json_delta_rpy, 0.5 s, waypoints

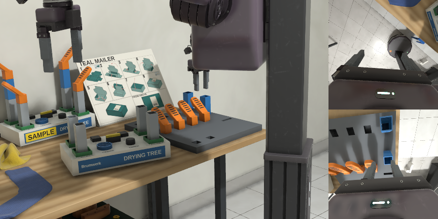R 331 -633 146, 1 0 -100, -47 -88 0, 43. L 334 385 434, 0 0 -100, 0 -100 0, 110. Base. Camera -279 1340 616, 36 -90 -26, -93 -36 -4

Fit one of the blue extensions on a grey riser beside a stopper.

{"right": {"position": {"x": -13.4, "y": -14.2, "z": -15.7}, "rotation": {"roll": -0.2, "pitch": 0.1, "yaw": -0.1}}, "left": {"position": {"x": 0.6, "y": 0.3, "z": -0.3}, "rotation": {"roll": 0.0, "pitch": -0.1, "yaw": 0.0}}, "base": {"forward": -0.5, "left": -0.2, "turn_left": 0.0}}
